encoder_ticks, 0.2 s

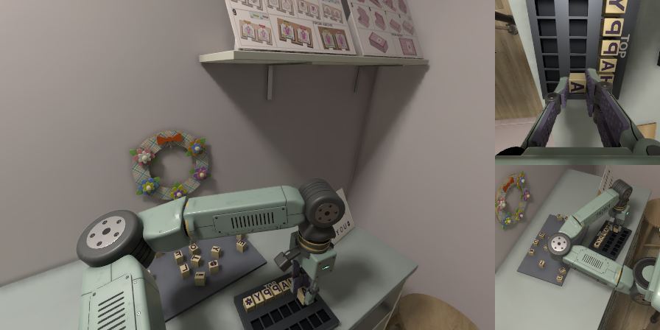R joints -5 100 75 121 74 97 159, 440 -330 64, 0 0 -100, 99 -12 0, 23. Torso joints 619. Base. Camera 235 -48 532, 78 -48 -41, -52 -85 0
1990,3180,2906,3429,2889,3155,3852,23,619,0,0,2048

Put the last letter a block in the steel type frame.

1988,3172,2921,3437,2904,3146,3850,0,619,0,0,2048
